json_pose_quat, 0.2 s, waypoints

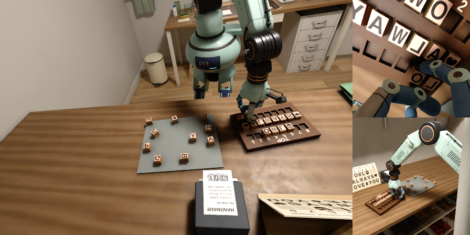R 494 253 861, 0 -2 -100, 42 -91 1, 40, tips 0 28 102, 20 11 147, -28 16 146. Camera 1024 230 1356, -64 -35 -68, -32 93 -17
{"arm": {"position": [0.494, 0.253, 0.861], "rotation": [0.007, 0.976, 0.217, -0.002], "gripper": 0.040, "thumb": [0.000, 0.028, 0.102], "index": [0.020, 0.011, 0.147], "middle": [-0.028, 0.016, 0.146]}}

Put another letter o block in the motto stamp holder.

{"arm": {"position": [0.494, 0.254, 0.861], "rotation": [0.007, 0.976, 0.218, -0.003], "gripper": 0.037, "index": [0.018, 0.008, 0.148], "middle": [-0.026, 0.015, 0.146]}}
